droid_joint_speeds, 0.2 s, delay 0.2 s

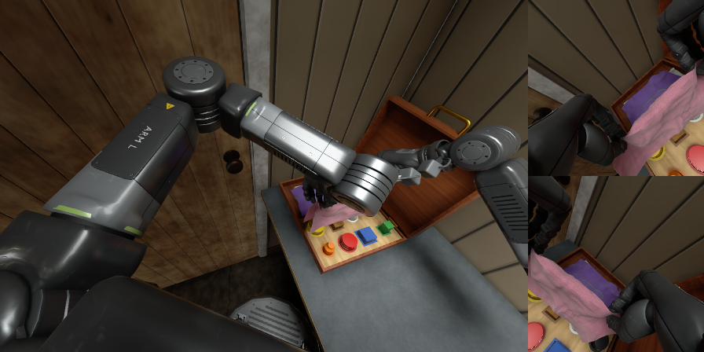R joints 52 42 -37 104 71 -82 -2, 486 -170 1022, -4 4 -100, 69 72 0, 0, tips 14 34 123, 19 46 124, 4 45 124, -13 47 121, -28 49 109. L joints 101 5 -101 111 67 -100 133, 386 -39 1020, 2 -5 -100, -90 -44 0, 0, tips 15 -32 124, 21 -45 124, 6 -46 125, -13 -47 121, -28 -49 110. Torso joints 343. Base. Head 18 48. Camera 73 22 1432, 63 21 -75, 31 -95 -1

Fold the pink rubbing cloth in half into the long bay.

[0.06, -0.08, -0.03, -0.26, -0.01, 0.04, -0.17, 1.00, 0.000, 0.000, 0.000, 0.000, 0.000, 0.000, 0.000, 0.000, 0.000, 0.000, 0.000, 0.000, 0.000, 0.000, 0.000, -0.05, -0.02, -0.04, -0.23, -0.08, 0.10, -0.17, 1.00, 0.000, 0.000, 0.000, 0.000, 0.000, 0.000, 0.000, 0.000, 0.000, 0.000, 0.000, 0.000, 0.000, 0.000, 0.000, 0.000, 0.000, 0.000, 0.00, 0.00, 0.00]
